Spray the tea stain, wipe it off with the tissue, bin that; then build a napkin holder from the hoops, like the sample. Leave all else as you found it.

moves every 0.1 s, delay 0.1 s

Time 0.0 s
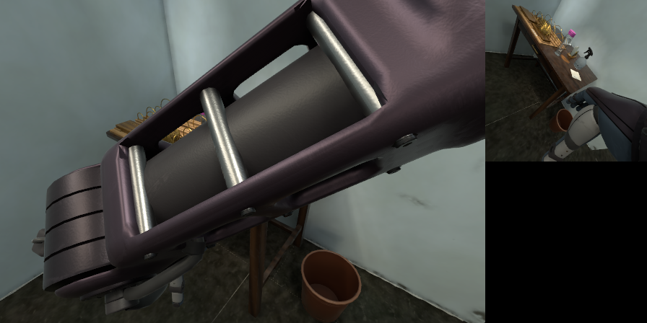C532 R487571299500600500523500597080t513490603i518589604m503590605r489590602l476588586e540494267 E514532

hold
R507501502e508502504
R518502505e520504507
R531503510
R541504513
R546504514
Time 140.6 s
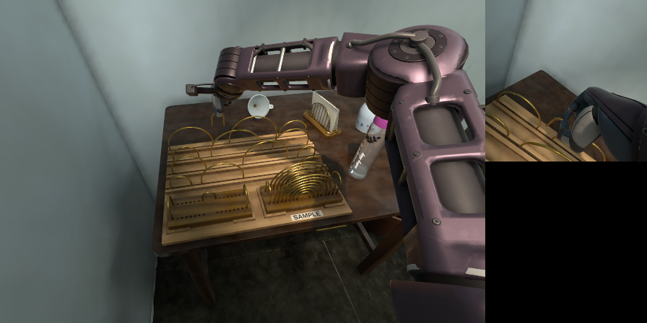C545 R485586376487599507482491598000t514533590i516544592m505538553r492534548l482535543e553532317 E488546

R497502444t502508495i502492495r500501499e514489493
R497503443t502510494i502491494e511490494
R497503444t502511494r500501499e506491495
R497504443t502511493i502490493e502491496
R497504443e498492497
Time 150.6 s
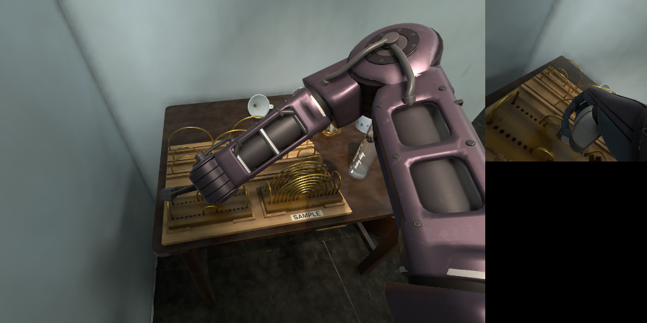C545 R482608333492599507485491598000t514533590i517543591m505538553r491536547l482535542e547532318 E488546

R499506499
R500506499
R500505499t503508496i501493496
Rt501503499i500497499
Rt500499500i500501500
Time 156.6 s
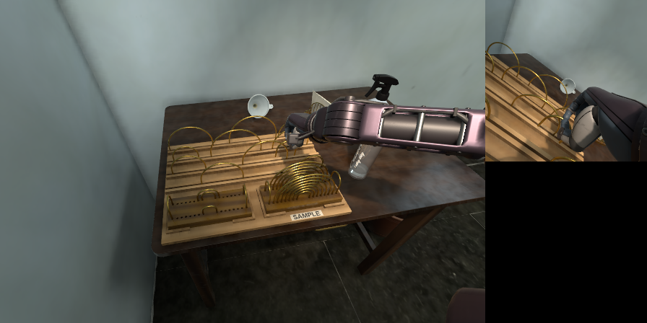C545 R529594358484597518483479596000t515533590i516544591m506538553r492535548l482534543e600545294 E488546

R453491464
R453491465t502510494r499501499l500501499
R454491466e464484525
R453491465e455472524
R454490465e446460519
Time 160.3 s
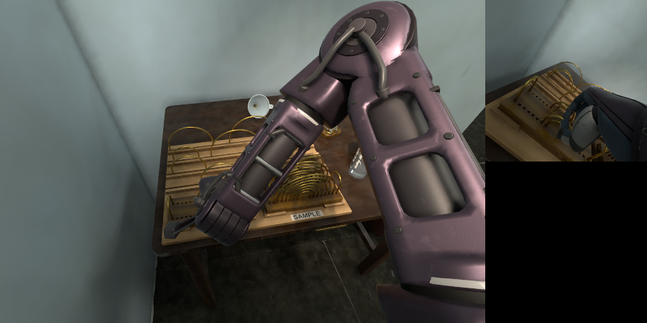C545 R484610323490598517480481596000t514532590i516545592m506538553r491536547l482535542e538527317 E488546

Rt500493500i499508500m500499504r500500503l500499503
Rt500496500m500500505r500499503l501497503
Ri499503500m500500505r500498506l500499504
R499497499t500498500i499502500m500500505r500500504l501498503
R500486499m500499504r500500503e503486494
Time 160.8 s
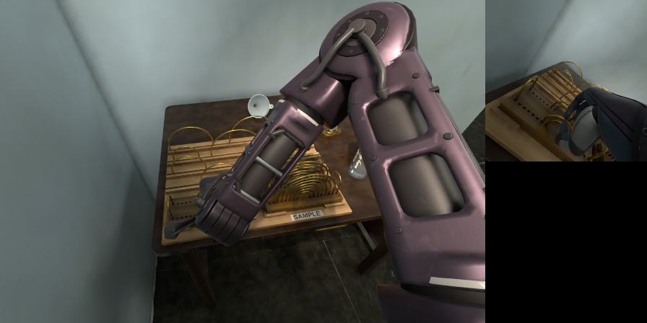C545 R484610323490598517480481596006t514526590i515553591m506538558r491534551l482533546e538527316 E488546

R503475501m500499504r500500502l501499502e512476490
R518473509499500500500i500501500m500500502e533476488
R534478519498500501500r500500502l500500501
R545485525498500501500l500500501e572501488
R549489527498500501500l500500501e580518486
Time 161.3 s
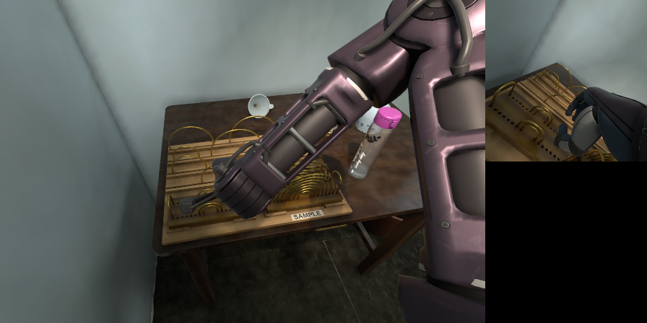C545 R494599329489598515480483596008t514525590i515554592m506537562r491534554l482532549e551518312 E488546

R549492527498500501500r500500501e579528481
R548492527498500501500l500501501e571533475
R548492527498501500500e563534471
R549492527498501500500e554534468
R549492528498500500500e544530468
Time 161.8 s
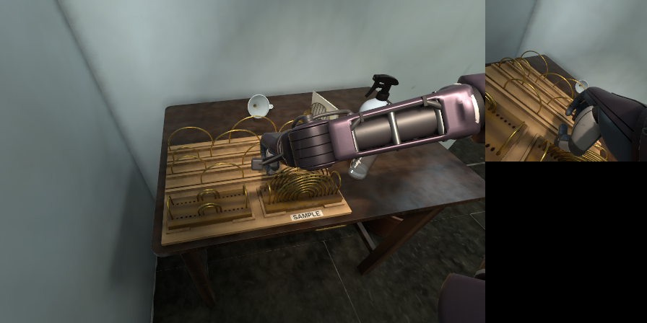C545 R518595343488599511481486597008t514524590i515554592m506537562r491534555l482533550e588531302 E488546

R549493528498500501500e532522471
R548492528498500501500e524517475
R547494526498500500500e518515480
R541507522e512512486
R531522518499500500500e506511494
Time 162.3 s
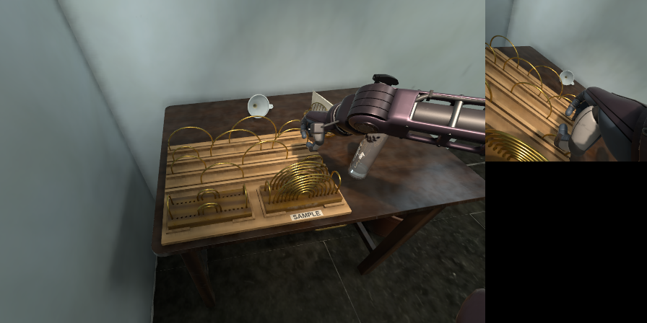C545 R543592357486599507481490598008t514524590i515554592m506537562r491534555l482533550e604542288 E488546

R517530510
R505530503
R500521500
R499512499
R499505499
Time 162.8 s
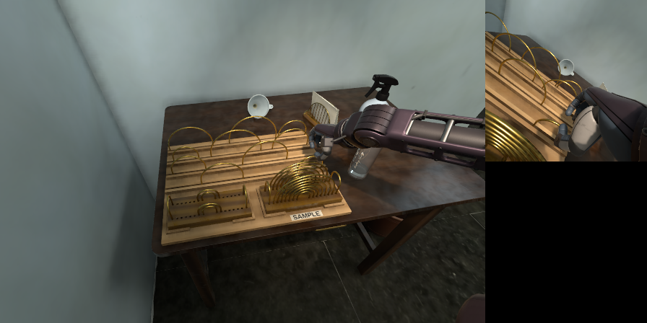C545 R550605361486599506481491598008t514524590i515554592m506537562r491534555l482533550e605547287 E488546

hold
hold
hold
R499505500
R500509500
R500509499
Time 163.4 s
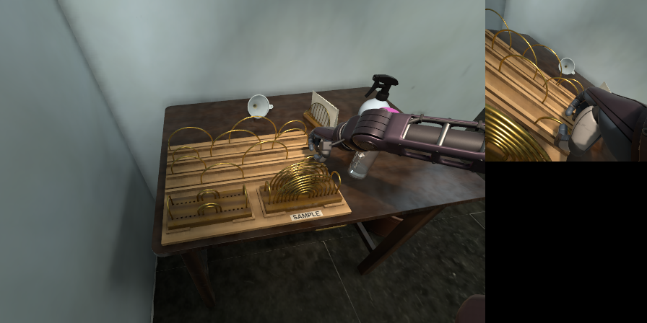C545 R550607361486599506481491598008t514524590i515554592m506537562r491534555l482533550e605548288 E488546

R500505499
R499502499
hold
hold
Rt500505500i500495500
hold
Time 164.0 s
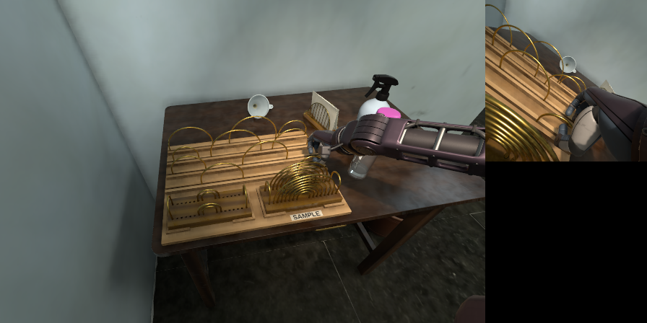C545 R550609361486599506481491598008t514524590i515554592m506537562r491534555l482533550e605549288 E488546

R499500500i501495500
Ri501495500
Ri501495500
Rt500501500i500495500
Rt500503500i500495499
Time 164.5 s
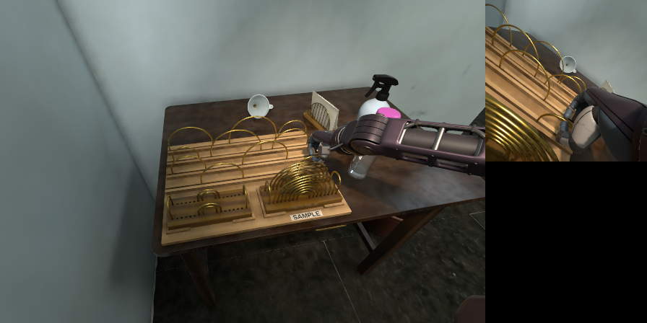C545 R550610361486599506481491598000t514529590i516547592m506537562r491534555l482533550e605549288 E488546

Rt500504500
Rt500499500i500499500
Rt501503498i501496498m500500499r500500499l501500499
Rt501508495i502492494m500500497r500500497l501500498
Rt501512493i502489492
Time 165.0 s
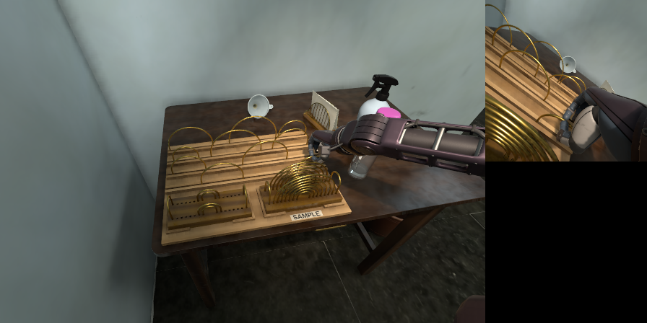C545 R550609361486599506481491598000t514530590i516544592m506537562r491534555l482533550e605549288 E488546

Ri502491494m500500497l501500498
Rt501511495i502490495m500500497r500500498l501500498
Rr500500498
R500500499500500499500m500500497r500500498l500500498
Rt502511494r500500498l500500498
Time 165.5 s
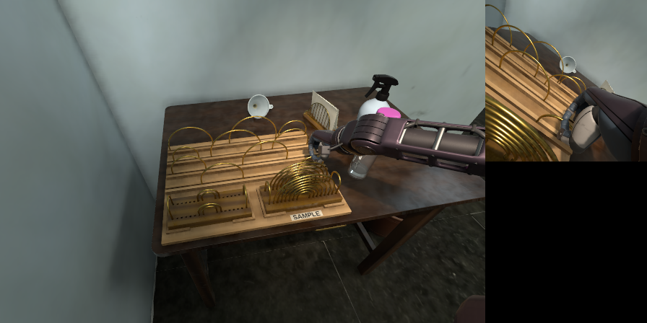C545 R550609361486599507481491598000t514532590i516542591m506537557r492534552l483533547e605549288 E488546

hold
Rm500500498r500500498l500500498
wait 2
R499499500m500501498r500501498l500501499
R499496500
R498485499
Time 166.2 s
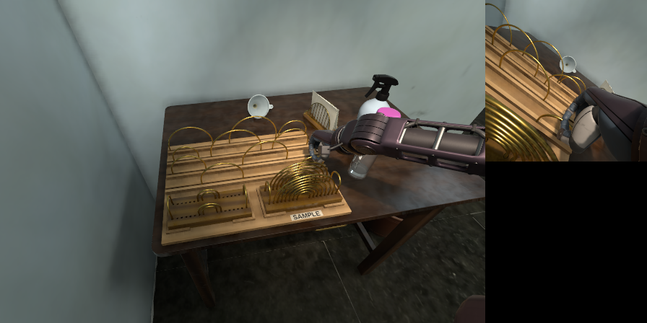C545 R550609361487599506481491598000t515532590i516542591m506538553r492534548l482534543e605549288 E488546

R495473497
R480471491500500500500
R463475485
R452482481
R448487480e480486522
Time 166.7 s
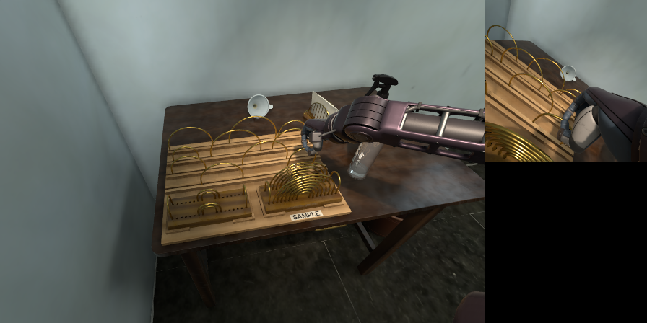C545 R540598357487599507482491598000t515532590i516542592m506538552r492535547l482534543e604546289 E488546

R447490479
R447490478
R447489478
R447489479e463484527
R448490479e459483525
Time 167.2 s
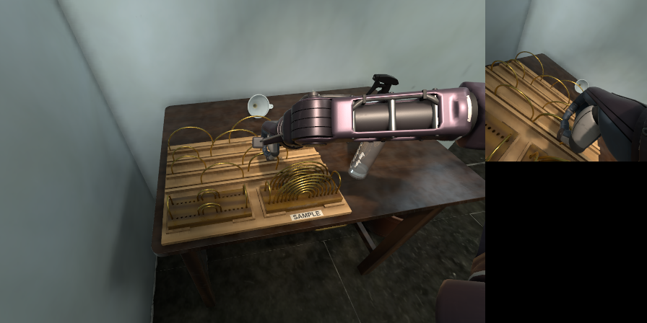C545 R514592346487599507482491598000t515532590i516542592m506538552r492535547l482534543e591539302 E488546

R448490478e454483523
R447489478e450480520
R449492479e445470513
R458508483e449478510
R470525487e461500511
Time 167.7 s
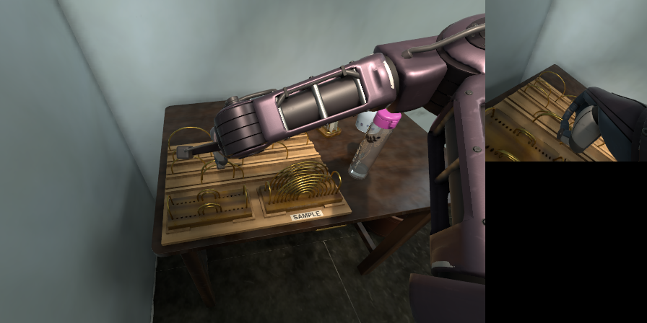C545 R488588335487599507481491598000t515532590i516542592m506538552r492535547l482534543e566528313 E488546

R484532493e476515511
R494528497e488517508
R499518499
R500510499
hold
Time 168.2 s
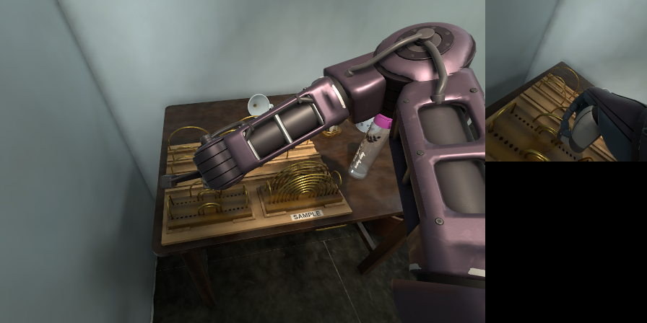C545 R482601333487599506482491598000t515532590i516542592m506538552r492535547l482534543e554531317 E488546

R499501499
hold
hold
hold
R499502500500500495500
R498504500499500490500
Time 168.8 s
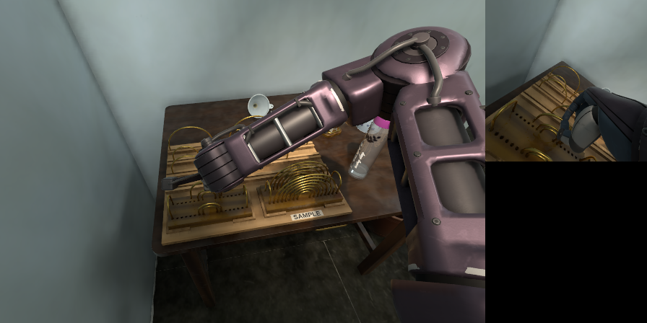C545 R482601333487599506481491598000t515532590i516542592m506538552r492535547l482534543e554532317 E488546

R498504500499500492500
R499503499
R500502499
R500503499
R499503499
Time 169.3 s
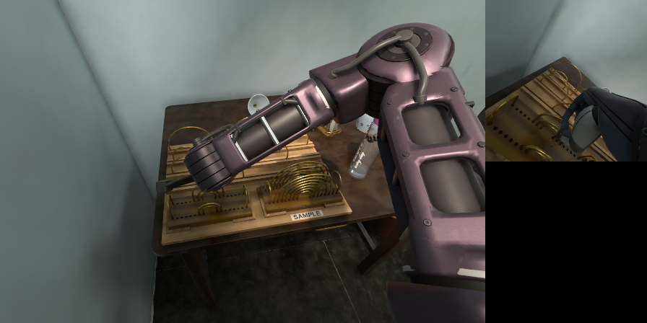C545 R482603333496600505481494598000t515532590i516542592m506538552r492535547l482534543e549531318 E488546

R499503499
hold
hold
hold
R499503499
R500506499
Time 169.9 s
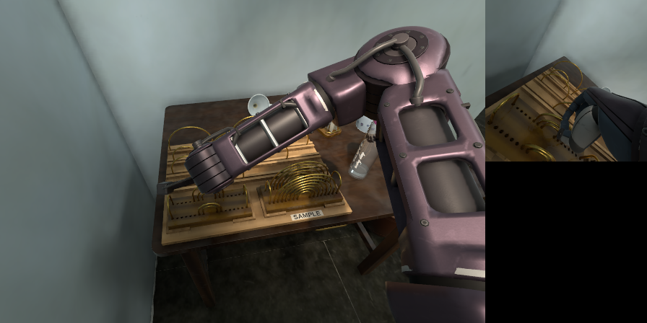C545 R482604333496600505481494598000t515532590i516542592m506538552r492535547l482534543e549532318 E488546

R500507499
R499505499t502509495i502493496r500501500l500501500
Rt501503499i501498499
Rt500499500i500501500r500499500l500499500
Rt500497500i500503500r500499500l500499500
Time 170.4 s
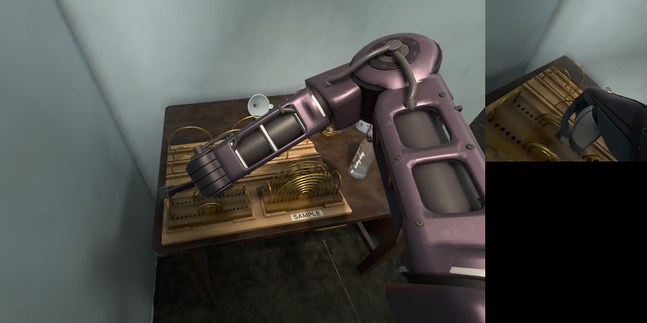C545 R482607333496600505481494598000t515532590i516542592m506538552r492535547l482535543e549534319 E488546

Rt500494500i499505500
Rt500492500i498510500m500499504r500500503l500500502
Rm500498506l501499503
Rt500499500i499505500m500499507r500500506l501499506
R499497500i500499500m499500507r500500506l501499506
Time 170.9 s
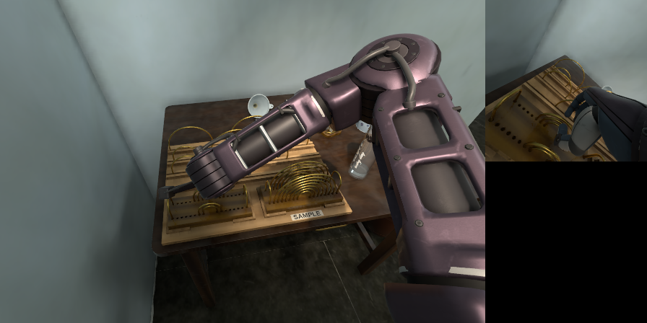C545 R482607333496600505481494598008t515524590i515552592m506536557r492534550l482533545e549534319 E488546

R497487503t500503500i501495499m499500504r500500504l500500504
R494478509501500500500t500503500i500499500m500500503r500500502e501485496
R485481525503500502500t500504499i500496499m500500501e494490498
R476490541505500504500t500501500i500501500e487500501
R471497550506500505500t500501499i500497499m500500499l500500499
